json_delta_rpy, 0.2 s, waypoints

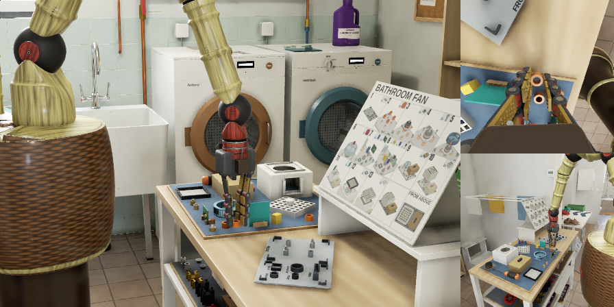R 368 -378 52, 1 -1 -100, -98 18 -1, 19. Base. Camera -640 -1631 616, 60 76 -24, 78 -62 0

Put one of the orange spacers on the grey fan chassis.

{"arm": {"position": {"x": 11.4, "y": -51.8, "z": 12.3}, "rotation": {"roll": 0.1, "pitch": 0.0, "yaw": -2.0}, "grip": 0.08}}
